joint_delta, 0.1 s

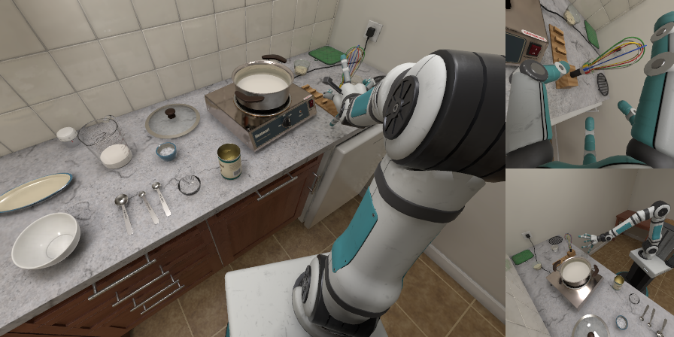R joints 26 8 124 2 -21 81, 643 -287 186, 84 -42 -35, -41 -90 12, 104, tips 0 -60 146, 112 -36 129, 35 48 146, -35 49 147, -113 -37 129. Torso joints 613. Base. Camera 16 172 642, 61 -11 -79, -18 -98 0

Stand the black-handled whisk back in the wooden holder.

done
